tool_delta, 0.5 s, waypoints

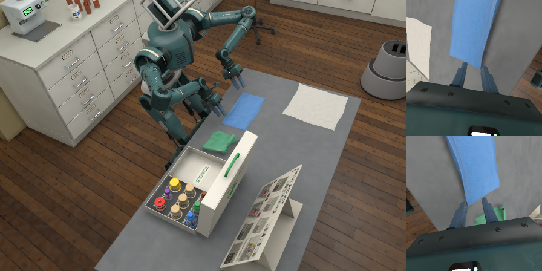R 1 1286 1315, 52 83 -21, 69 -55 -47, 35. L 117 1284 1532, 45 81 -36, -74 57 36, 32. Base. Camera 1343, -6 74 67, 100 8 0

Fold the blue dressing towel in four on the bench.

R512539510525483537505 L511490492485504458505 B500500500
